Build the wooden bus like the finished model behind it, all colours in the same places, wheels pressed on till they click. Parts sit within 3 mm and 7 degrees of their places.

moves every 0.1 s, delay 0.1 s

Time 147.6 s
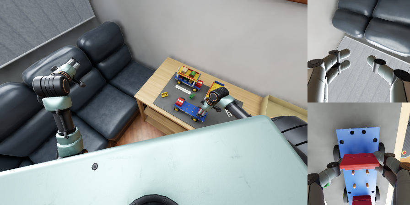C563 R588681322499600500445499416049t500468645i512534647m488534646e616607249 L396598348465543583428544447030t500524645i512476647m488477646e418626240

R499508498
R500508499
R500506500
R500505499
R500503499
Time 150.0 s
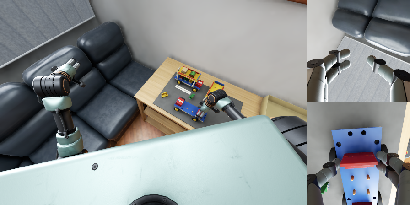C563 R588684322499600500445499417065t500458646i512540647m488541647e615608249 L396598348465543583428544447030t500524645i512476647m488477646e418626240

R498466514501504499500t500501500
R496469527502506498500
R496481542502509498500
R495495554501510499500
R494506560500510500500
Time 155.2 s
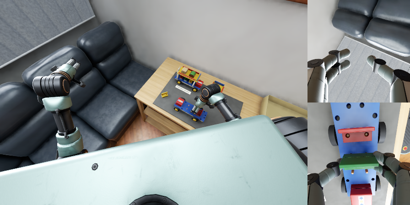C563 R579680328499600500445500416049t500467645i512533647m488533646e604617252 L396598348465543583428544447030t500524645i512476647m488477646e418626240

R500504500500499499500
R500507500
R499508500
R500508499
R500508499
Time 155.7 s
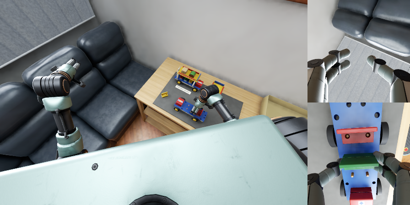C563 R579684328500600500446500416049t500467645i512533647m488533646e601619252 L396598348465543583428544447030t500524645i512476647m488477646e418626240

R500507499
R500505499
R500502499
R500501499
hold
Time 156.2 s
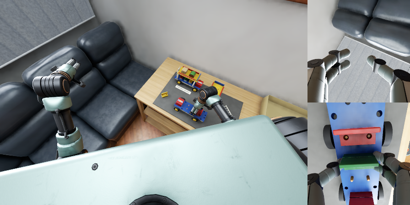C563 R579686328500600500446500416049t500467645i512533647m488533646e600620252 L396598348465543583428544447030t500524645i512476647m488477646e418626240

hold
hold
R500496499
R500492499
R500486499
R500482499
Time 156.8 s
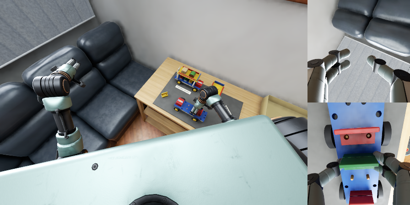C563 R579685328499600500446500416049t500467645i512533647m488533646e600619252 L396598348465543583428544447030t500524645i512476647m488477646e418626240

R500484499
R500488499
hold
hold
hold
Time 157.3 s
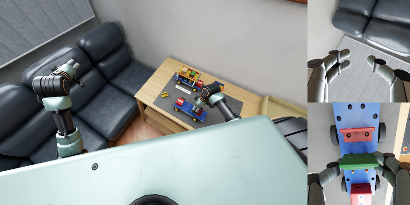C563 R579679328500600500446500416049t500467645i512533647m488533646e604617252 L396598348465543583428544447030t500524645i512476647m488477646e418626240

R500495499498499498500
R500491499496499497500
R500487500492498494500
R500486500489497492500
R500491500489497493500
R500499500490498495500
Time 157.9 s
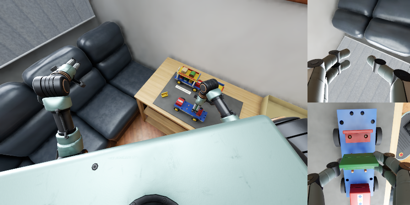C563 R579675328507599490448495415049t500467645i512533647m488533646e598620258 L396598348465543583428544447030t500524645i512476647m488477646e418626240

R500506499494499497500
R500509498497499498500
R500507497
hold
hold
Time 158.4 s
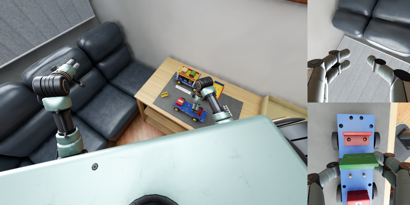C563 R579677328513597481450489414049t500467645i512533647m488533646e591623262 L396598348465543583428544447030t500524645i512476647m488477646e418626240

hold
R500497499502501502500
R501494499504501503500
R502492499508502506500
R501492499510502509500
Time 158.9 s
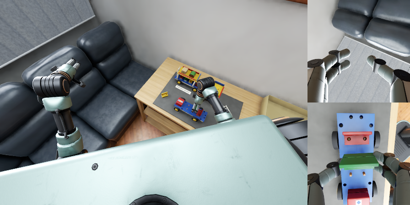C563 R579676328510598484449491414049t500467645i512533647m488533646e593622260 L396598348465543583428544447030t500524645i512476647m488477646e418626240

R500499498509502509500
R500506499507502508500
R499510499504502505500
R499510499
R499506499
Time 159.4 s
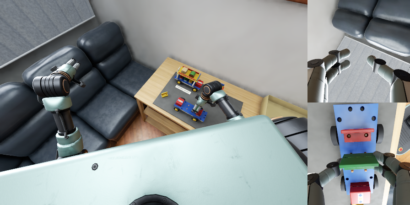C563 R579678328497600496447495415049t500467645i512533647m488533646e605616255 L396598348465543583427544447030t500524645i512476647m488477646e418626240

hold
hold
hold
R500501499
R500504499501499500500
R499507499
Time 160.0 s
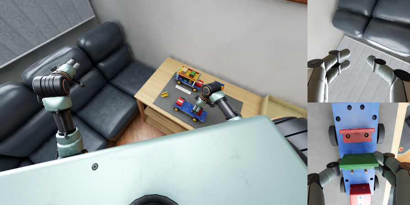C563 R579679328497600496447495415049t500467645i512533647m488533646e604617254 L396598348465543583428544447030t500524645i512476647m488477646e418626240

R500509498
R500509499
R500508499
R499506499
R500505499
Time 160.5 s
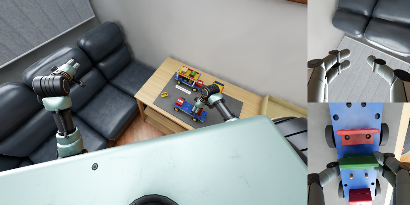C563 R579684328497600497448496415049t500467645i512533647m488533646e602618253 L396598348465543583428544447030t500524645i512476647m488477646e418626240

R501504498 L500499499
R501503498
hold
hold
hold
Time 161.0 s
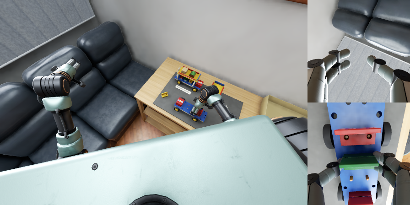C563 R579686328497600497447496415049t500467645i512533647m488533646e601619253 L396598348465543583428544447030t500524645i512476647m488477646e418626240

Rt500521494i500482496m500483496
Rt500501500i500499500m500499500
Rt500499500i500501500m500501500
Rt500498500i500503500m500502500
Rt500497500i500503500m500503500
Rt500494500i500506500m500506500
Ri500504500
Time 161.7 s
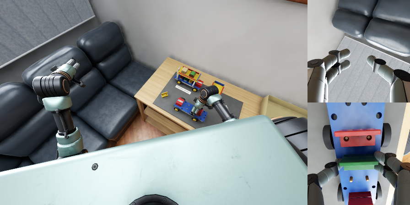C563 R579686328497600497447496415055t500463645i512536647m488536646e601619253 L396598348465543583428544447030t500524645i512476647m488477646e418626240

hold
Rm500501500
hold
R499496500
R498490500501501500500
R492482505501504499500t500498500i500503500m500503500
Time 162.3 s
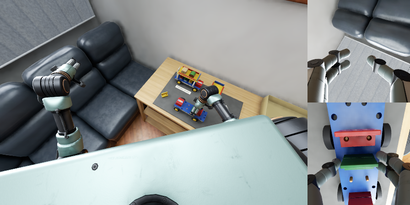C563 R579686328497600497447496415065t500458645i512540647m488540646e601619253 L396598348465543583428544447030t500524645i512476647m488477646e418626240

R482477512501510499500
R469477521501516499500m500502500
R459481529502520499500
R452486534501522500500
R449489536501522500500
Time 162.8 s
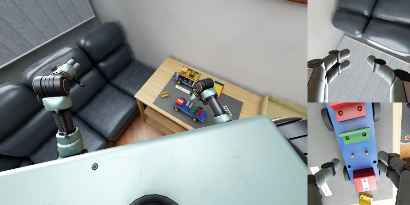C563 R568676336498600500431499427069t500457645i512543647m488543646e589624260 L396598348465543583428544447030t500524645i512476647m488477646e418626241

R449493536500520500500
R447496537500518499500
R447501538500516499500
R447506538500514499500
R454513534500511499500
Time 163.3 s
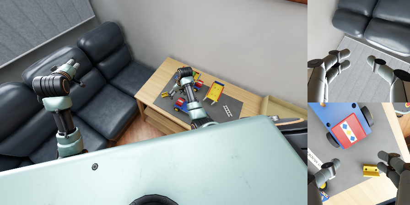C563 R541674356499600500411499455069t500457645i512543647m488543646e558626278 L396598348465543583428544447030t500524645i512476647m488477646e418626240

R466520525501507499500
R478523515501504499500
R491520506
R498513501
R501506499
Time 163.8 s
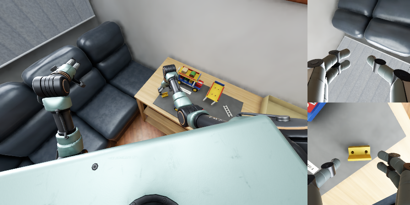C563 R525683367501600500406501466069t500457645i512543647m488543646e544619290 L397598348465543583428544447030t500524645i512476647m488477646e418626240

hold
R501500499
hold
R501502499
R500505498
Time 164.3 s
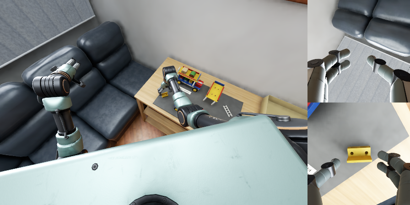C563 R525685367501600500406501466069t500457645i512543647m488543646e544619290 L397598348465543583428544447030t500524645i512476647m488477646e418626240

R500510498500500501500
R500515498
R501517499
R500517499
R500514499
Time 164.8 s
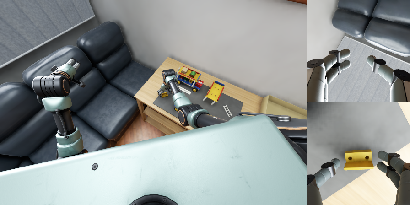C563 R525692367500600500406500466069t500457645i512543647m488543646e544618291 L397598348465543583428544447030t500524645i512476647m488477646e418626240

R500511499
R501507499t500505500i500495500m500495500
R501504499
R501502499t500505500i500495500m500495500
Rt500505500i500495500m500495500
